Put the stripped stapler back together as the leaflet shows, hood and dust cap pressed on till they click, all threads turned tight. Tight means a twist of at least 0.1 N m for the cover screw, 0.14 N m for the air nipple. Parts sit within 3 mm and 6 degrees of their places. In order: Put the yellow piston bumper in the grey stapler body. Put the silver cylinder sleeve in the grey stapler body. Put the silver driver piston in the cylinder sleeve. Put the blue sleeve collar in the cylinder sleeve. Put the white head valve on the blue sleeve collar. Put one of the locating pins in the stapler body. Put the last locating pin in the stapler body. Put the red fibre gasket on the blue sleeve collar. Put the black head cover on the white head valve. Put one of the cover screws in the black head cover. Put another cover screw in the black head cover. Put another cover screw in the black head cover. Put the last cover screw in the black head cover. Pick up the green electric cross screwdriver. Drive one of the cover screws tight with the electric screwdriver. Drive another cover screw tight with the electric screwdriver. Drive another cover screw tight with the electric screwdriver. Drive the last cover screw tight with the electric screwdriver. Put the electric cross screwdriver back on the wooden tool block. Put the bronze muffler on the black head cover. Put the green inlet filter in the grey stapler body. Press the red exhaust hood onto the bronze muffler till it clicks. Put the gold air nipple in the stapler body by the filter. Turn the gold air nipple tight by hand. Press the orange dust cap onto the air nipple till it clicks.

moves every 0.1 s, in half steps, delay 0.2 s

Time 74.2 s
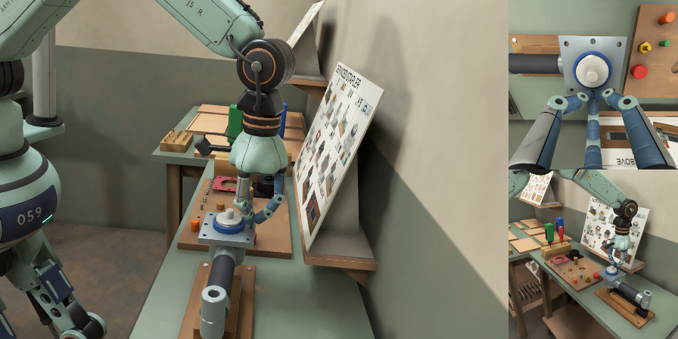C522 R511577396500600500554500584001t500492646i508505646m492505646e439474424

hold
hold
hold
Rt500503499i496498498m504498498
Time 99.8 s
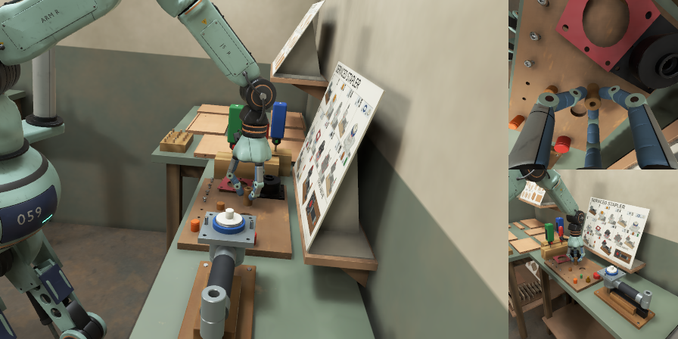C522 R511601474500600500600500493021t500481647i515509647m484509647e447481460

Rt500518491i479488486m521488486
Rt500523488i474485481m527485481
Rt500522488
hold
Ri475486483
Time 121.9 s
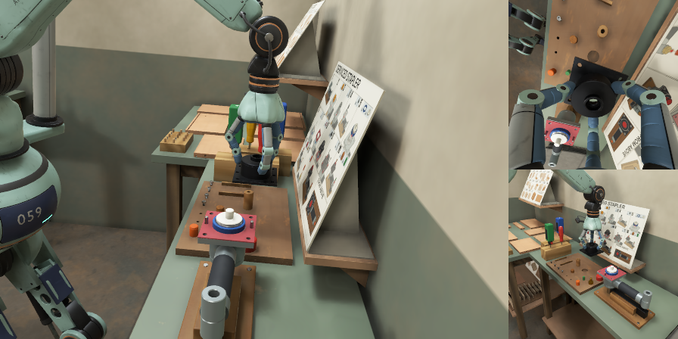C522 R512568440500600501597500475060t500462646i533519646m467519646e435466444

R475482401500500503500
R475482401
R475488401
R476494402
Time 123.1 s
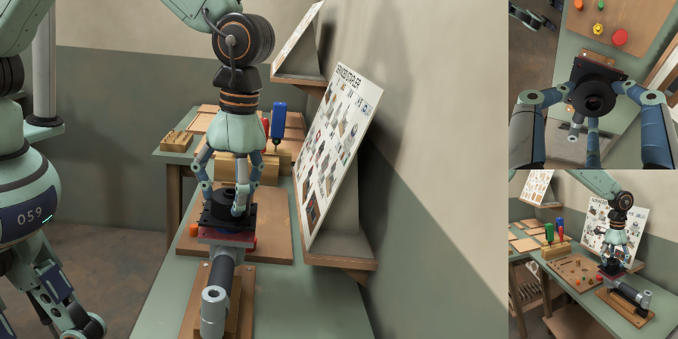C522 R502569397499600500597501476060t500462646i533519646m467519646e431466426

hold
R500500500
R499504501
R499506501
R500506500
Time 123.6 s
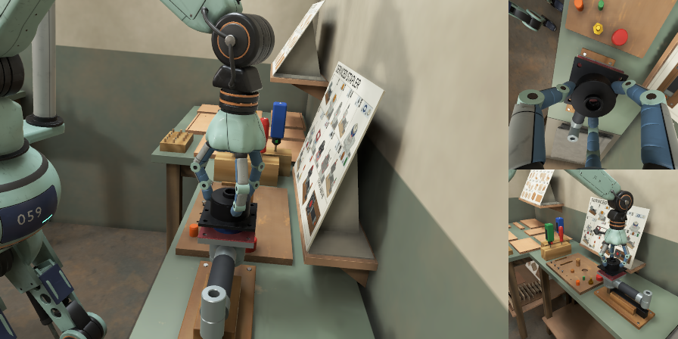C522 R501569397499600500597501476060t500462646i533519646m467519646e431466426

R500504500
R500504500
R500504500
R500506500
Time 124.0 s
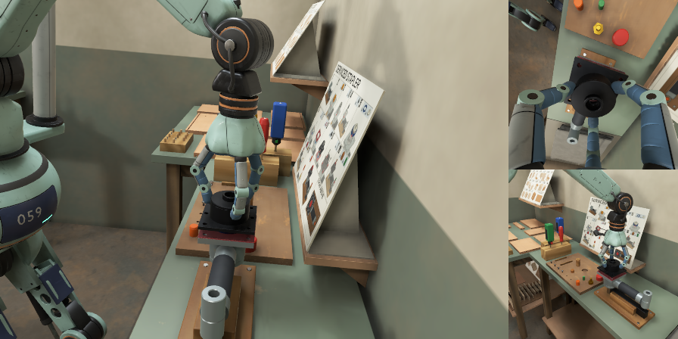C522 R501571397499600500597501476060t500462646i533519646m467519646e431466426

R500506500
R499506501
R499506501
R500506500
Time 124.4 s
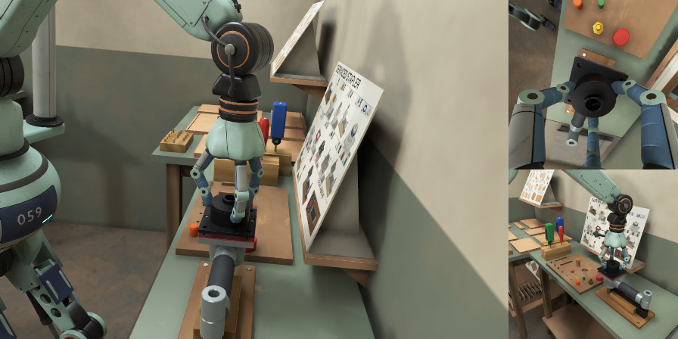C522 R501572397499600500597501476060t500462646i533519646m467519646e432467426

R500506500
hold
hold
hold
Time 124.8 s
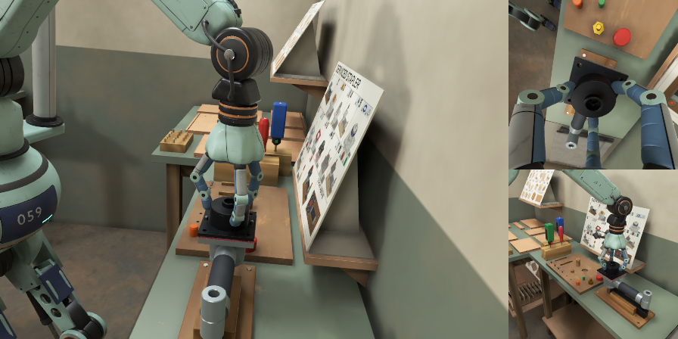C522 R501574397499600500597501476060t500462646i533519646m467519646e432467425

Rt500509498i489493497m512493497
Rt500502500i498499500m502499500
Rt500498500i501501500m499501500
Rt500497500i503502500m497502500
Rt500495500i504503500m496503500
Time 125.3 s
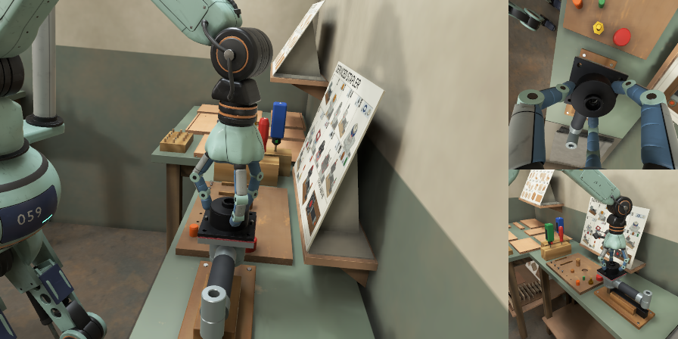C522 R501574397499600500597501476062t500462646i534520646m466520646e432467425

Rt500495500i504502500m496502500
hold
hold
hold
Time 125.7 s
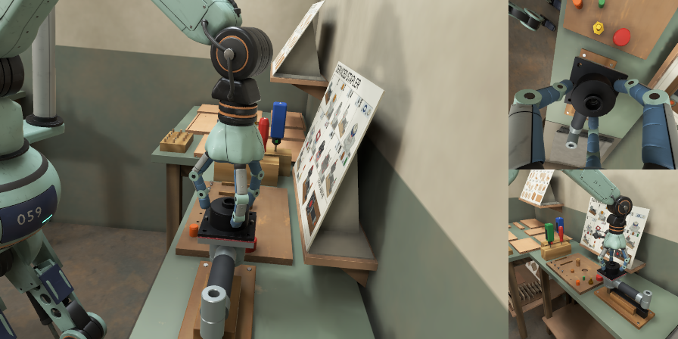C522 R501573397499600500597501476071t500457647i538522647m462522647e432467425

hold
R500490500
R500466500
R497450506
R496452518
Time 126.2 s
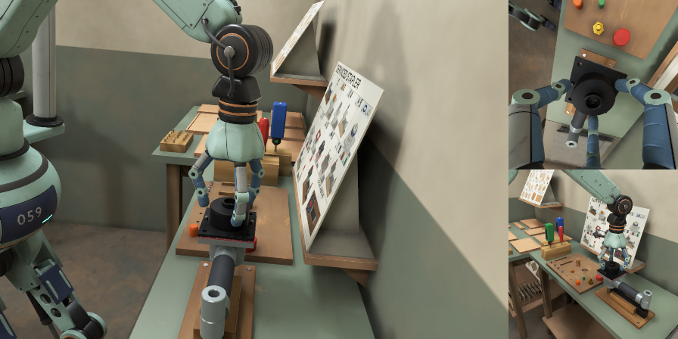C522 R501572397499600500597501476074t500455646i539522647m461522646e432467426

R491468540m501500500
R484490566
R478510583t500505500i496498500m504498500
R477526590m504497500
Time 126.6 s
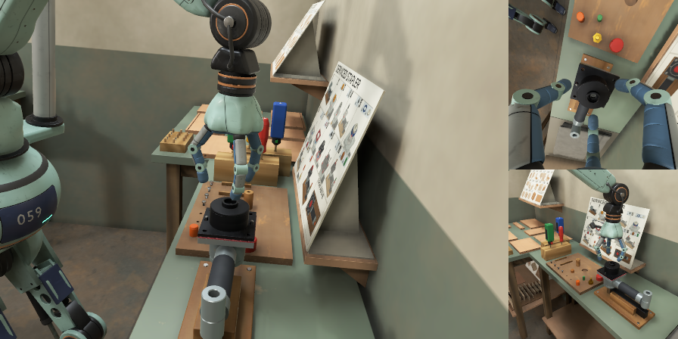C522 R500563403499600500597501476074t500455646i539522647m461523646e427462429

R477534590t500512500i490494500m510494500
R478540586t500502500i497498500m503498500
R478544586501500499500t500506499i492495498m508495498
R478546586t500508500i494496500m506496500
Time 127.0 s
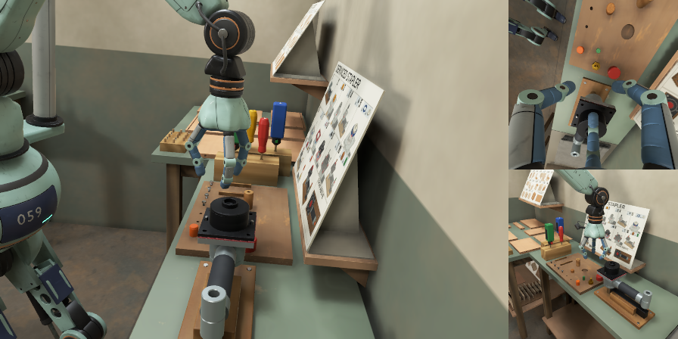C522 R495569423499600500597501476058t500464647i533519647m468519647e424458436

R478546583t500512500i490494500m510494500
R478550583t500511501i491495501m509495501
R478552581t500511500i490495500m510495500
R480554579t500503499i496498499m503498499
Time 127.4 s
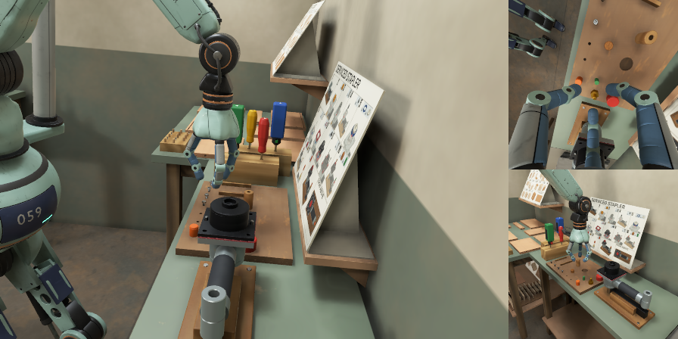C522 R490580442499600500597501475039t500473647i525514646m476514646e426458443

R481554578t500503500i498499500m502499500
R481558575t500503499i496498499m504498499
R483556565t500510496i489494495m511494495
R488546545t500501500i499499500m501500500
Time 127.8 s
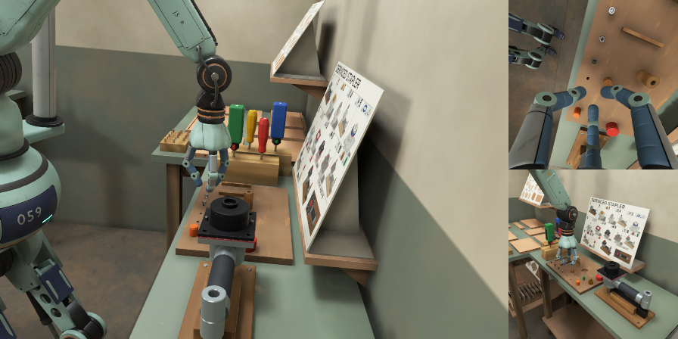C522 R486592460499600500597501475026t500480646i519511646m481511646e430461450

R493532527t500504499i495497498m505497498
R497514508t500497502i502501502m498501502
R499504501t500504498i494496497m506496497
Rt500497501i503502502m497502502
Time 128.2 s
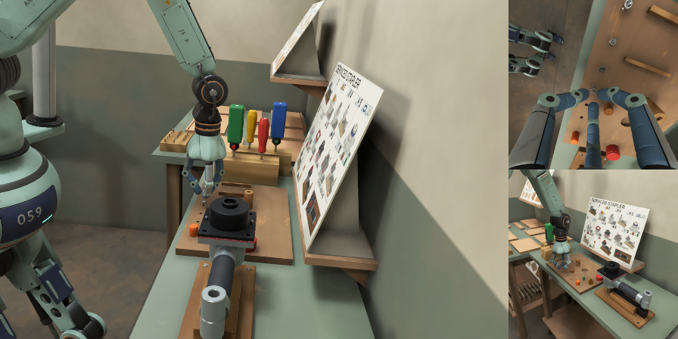C522 R484601469499600500597501475013t500485645i513507644m488507644e435466456

hold
Rt500496502m495503503
hold
hold
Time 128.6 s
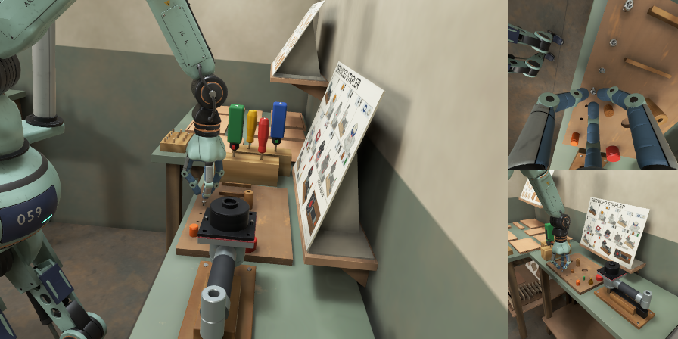C522 R484601469500600501597501475017t500483646i514508646m486508646e436466456

R501506499
R501512499
R501516499
R501520499
R500520500
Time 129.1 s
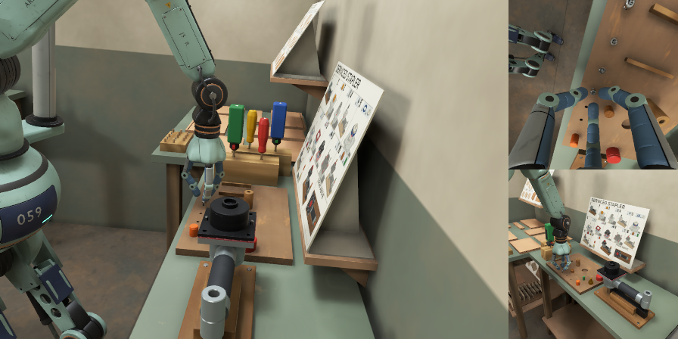C522 R484602468499600501597501475020t500482646i515509646m485509647e436467456

R500514500
R500508500
R500506500
hold
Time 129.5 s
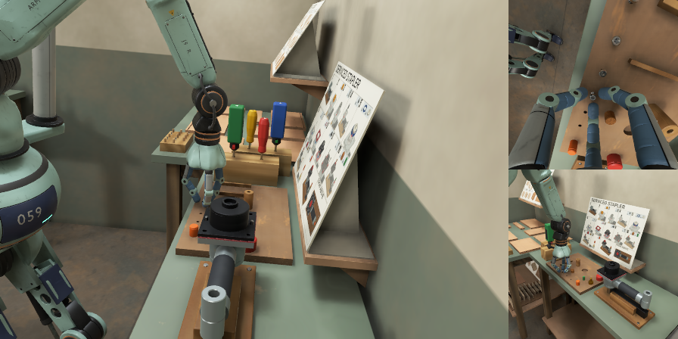C522 R484606468499600501597501475020t500482646i515509646m485509647e439470456

hold
Rt500505500i497498500m504497500
hold
Rt500505500i496498500m504497500
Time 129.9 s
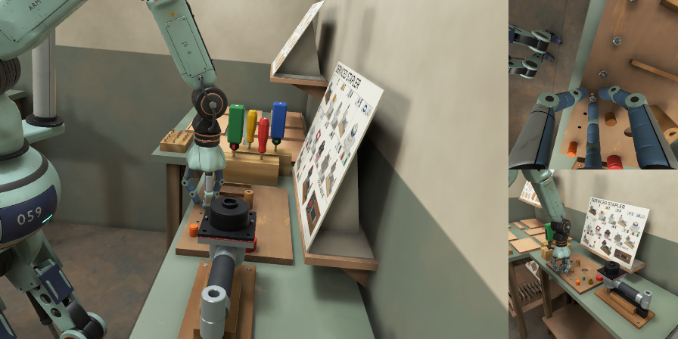C522 R484607468500600501597501475019t500482646i515509646m485509647e439470456

Rt500505500i496498500m505498500
Rt500505500i496498500m505498500
Rt500503500i496497500m502499500
Rt500503498i496497497m505497497
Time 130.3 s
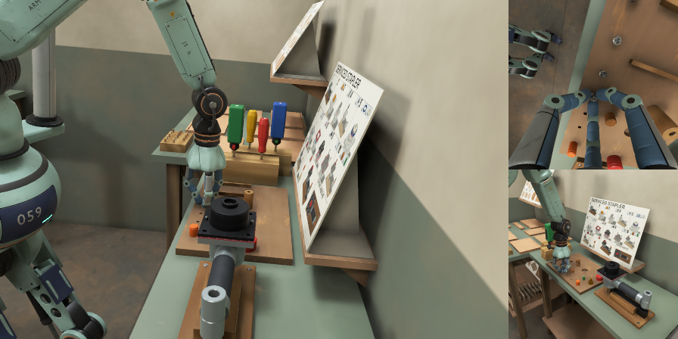C522 R484607468500600501597501475009t500488647i511507647m489506647e439470456

Rt500506496i491495494m509495494
Rt500509494i488493491m513493491
Ri489494493m512493493
hold
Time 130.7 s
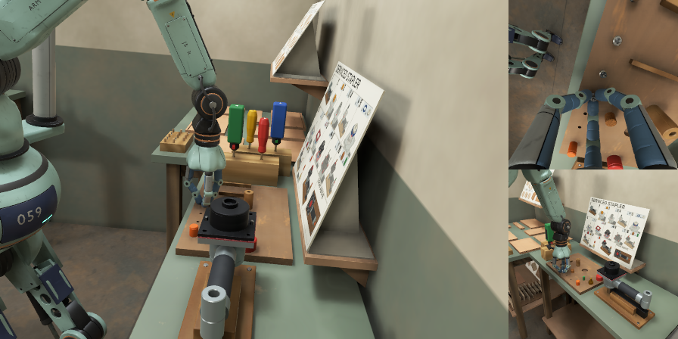C522 R484607468499600501597501475006t500489646i510506646m490505646e439470457

hold
R500474500
R501450499
R507446484
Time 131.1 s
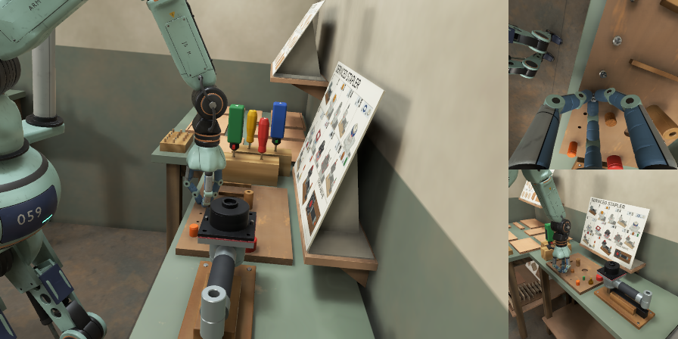C522 R484606468499600501597501475005t500490646i510506645m490505646e439470457

R514452466500502500500
R524452445
R531448429500502500500
R534450421499504501500
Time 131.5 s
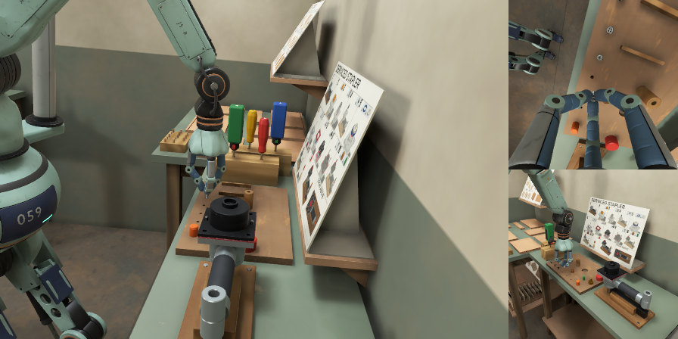C522 R486595463500600501597500475005t500490646i510506645m490505646e433464454

R533454420
R536456420500502500500
R536458420500502500500
R534460418497502500500
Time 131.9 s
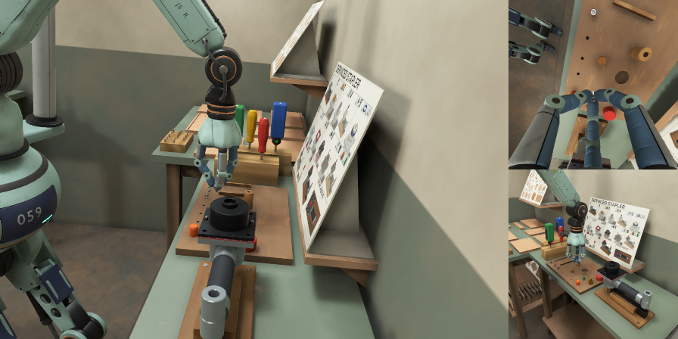C522 R494584446500600501596501473005t500490646i510506645m490505646e430461446

R536460417499504499500
R539462417
R537466415499502501500
R536472417499502501500
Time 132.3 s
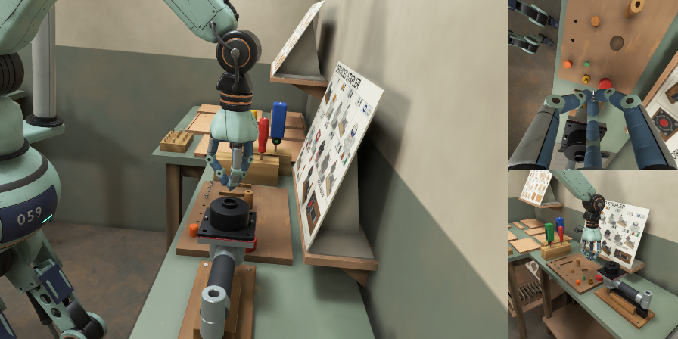C522 R501575427500600501596500471005t500490646i510506645m490505646e430462439

R536476420
R529488435499502499500
R520504455
R510522479
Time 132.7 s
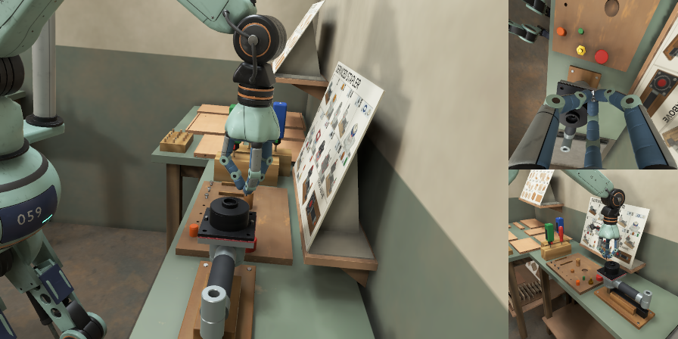C522 R509569409499600501595501470005t500490646i510506645m490505646e434467432

R503534494t500508496i490495495m513493492
R500522500
R499508501
hold
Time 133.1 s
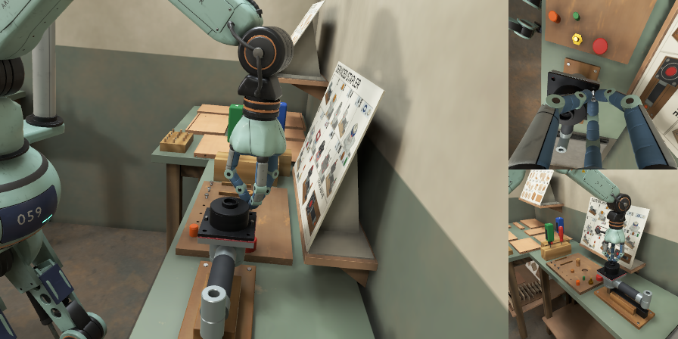C522 R511574405500600500595500469005t500490646i510506646m490505646e437471428

hold
Ri489493494m512494493
hold
hold
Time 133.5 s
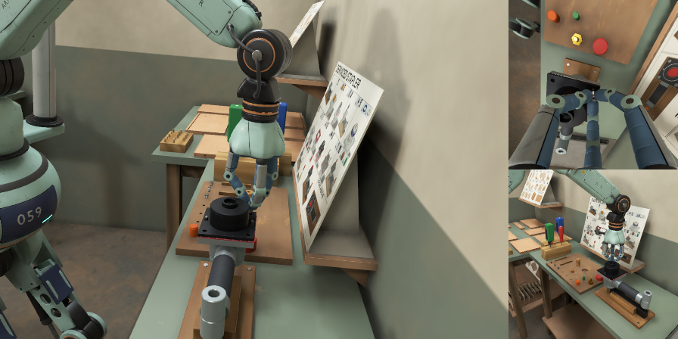C522 R511574405500600500595500469005t500490646i510506646m491505646e437471429

R500502500
R500506500
R501506501
R501506501
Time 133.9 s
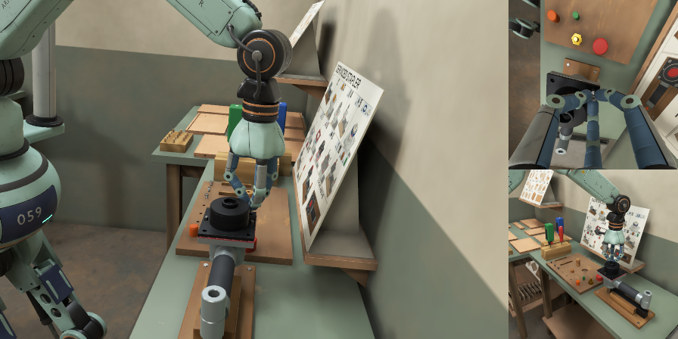C522 R511574405500600500595500469005t500490646i510506646m491505646e437471429

R500504500
R499504499
hold
hold
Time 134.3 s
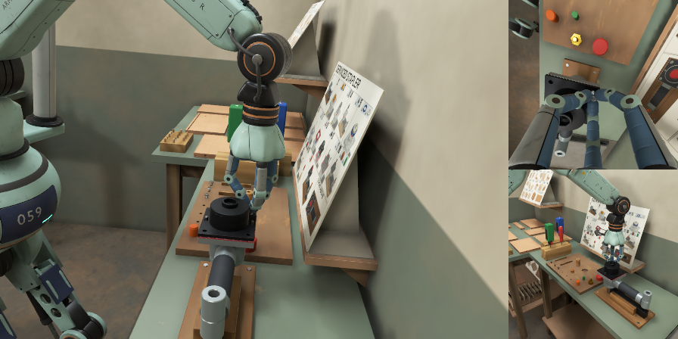C522 R511575405500600500595500469005t500490646i510506646m491505646e437471428

hold
R501504501
R500506500
R500506500
R500504500
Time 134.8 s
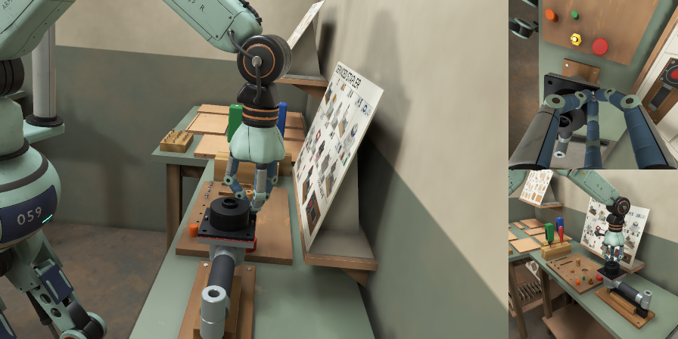C522 R511576405500600500595500469005t500490646i510506646m491505646e438472428

R500504500
R500504500
hold
hold
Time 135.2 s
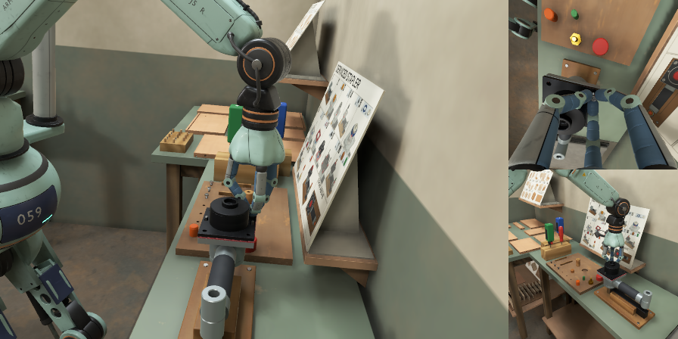C522 R511577405500600500595500469005t500490646i510506646m491505646e438472428

hold
Rt500504498i494496497m506497497
R500498500t500501500i499500500m501500500
Rt500498500i502501500m498501500
Rt500496500i504502500m497502500
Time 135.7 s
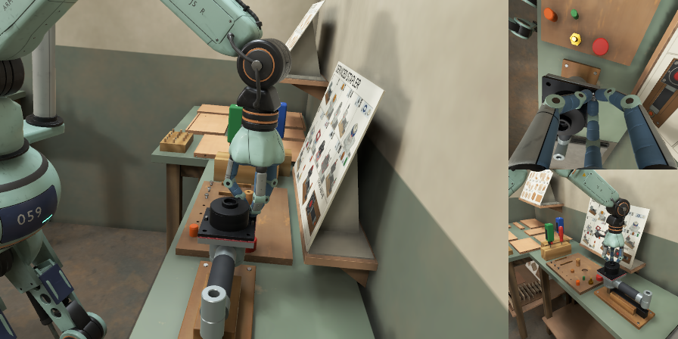C522 R511577405500600500595500469006t500489646i510506646m491505646e438472428

Rt500494500i505503500m495503500
Rt500495500m495503500
Ri502501500
hold
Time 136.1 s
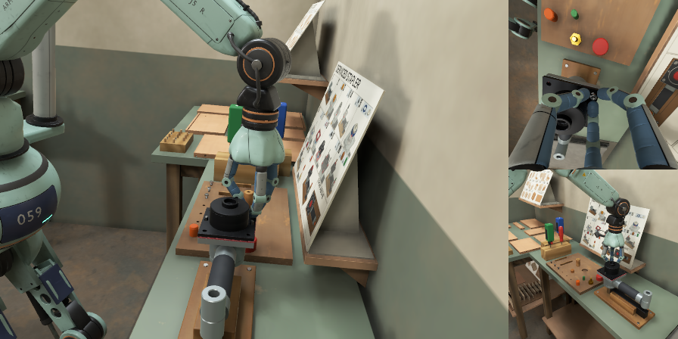C522 R511577405500600500595500469016t500484646i514508647m487508646e438472428

hold
hold
R500494500
R500486500
R497480508
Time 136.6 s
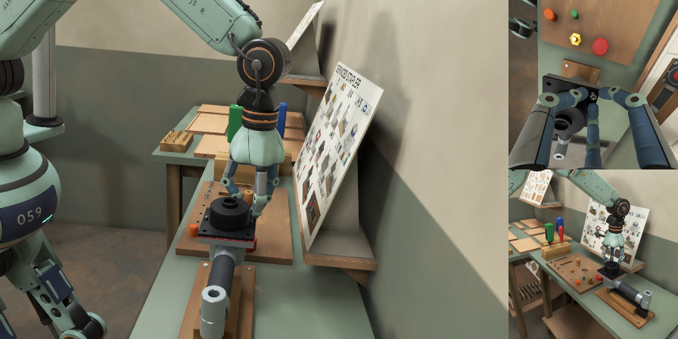C522 R511577405500600500595500469020t500482646i516509646m484509646e438472428

R491476525500498500500
R483480548500496500500
R473494572500492500500
R467508586501492501500
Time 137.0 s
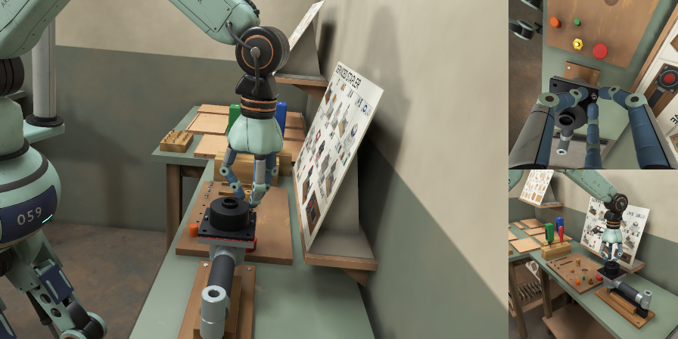C522 R510572409500600500595500470020t500482646i516509646m484509646e436469430

R467516592501492501500
R468520590500492500500
R466524590500492500500
R466528588501492501500m501500500
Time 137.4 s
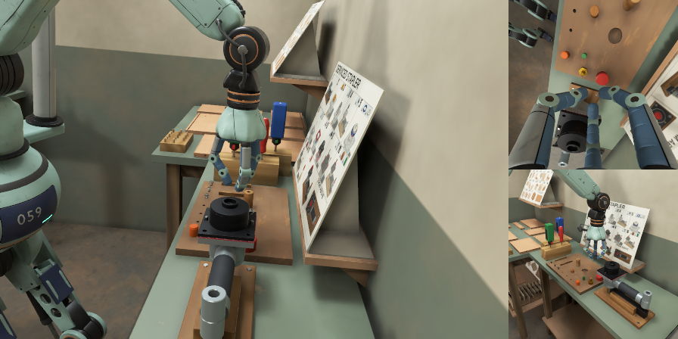C522 R503574428500600500597500476020t500482646i516509646m484509646e431463438

R468530588501490501500
R470534586500490500500
R468536585500492500500
R468538585503492500500
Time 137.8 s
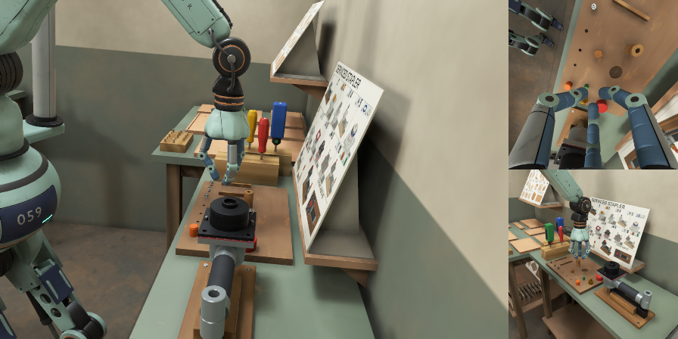C522 R496581448500600500599500483020t500482646i516509646m484509646e430461445

R470542583503492500500
R471546582500492500500
R470552578500490500500
R477550559503492500500
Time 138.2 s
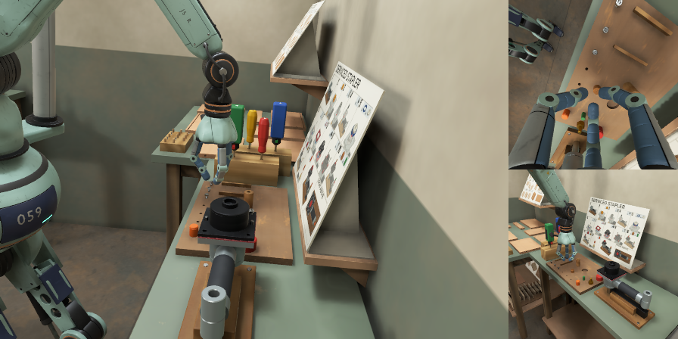C522 R489590467500600500599500489019t500482646i516509646m485509646e431462453

R484544538501494501500
R494530520
hold
R500502500501500499500
